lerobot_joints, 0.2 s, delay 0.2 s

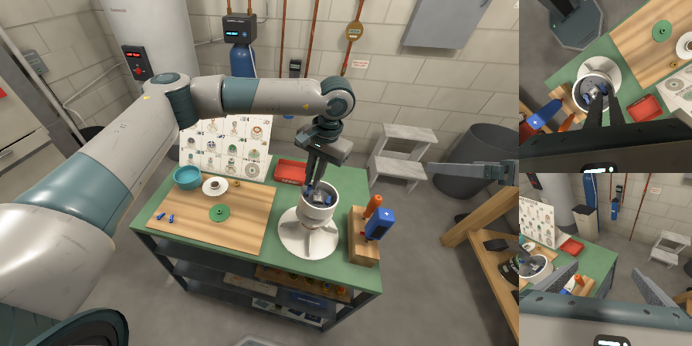R joints 28 50 4 125 -113 87 15, 611 -363 345, 69 35 -63, 37 -92 -11, 128. L joints 90 13 -87 97 -90 93 -123, 568 -31 246, 0 0 -100, 46 89 0, 13. Torso joints 818. Base. Camera 135 17 705, 68 17 -72, 24 -97 0
{"right_j1.pos": 27.8, "right_j2.pos": 50.4, "right_j3.pos": 3.5, "right_j4.pos": 125.3, "right_j5.pos": -112.7, "right_j6.pos": 87.4, "right_j7.pos": 15.1, "right_grip.pos": 100, "left_j1.pos": 89.7, "left_j2.pos": 12.6, "left_j3.pos": -87.4, "left_j4.pos": 96.6, "left_j5.pos": -90.2, "left_j6.pos": 92.5, "left_j7.pos": -123.4, "left_grip.pos": 10, "t1.pos": 818.1, "forward.pos": 0.0, "left.pos": 0.0, "turn_left.pos": 0.0}

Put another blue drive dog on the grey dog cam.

{"right_j1.pos": 27.8, "right_j2.pos": 50.4, "right_j3.pos": 3.5, "right_j4.pos": 125.3, "right_j5.pos": -112.7, "right_j6.pos": 87.4, "right_j7.pos": 15.1, "right_grip.pos": 100, "left_j1.pos": 89.2, "left_j2.pos": 12.6, "left_j3.pos": -87.7, "left_j4.pos": 96.5, "left_j5.pos": -90.7, "left_j6.pos": 92.2, "left_j7.pos": -123.4, "left_grip.pos": 0, "t1.pos": 818.0, "forward.pos": 0.1, "left.pos": -0.1, "turn_left.pos": 0.0}
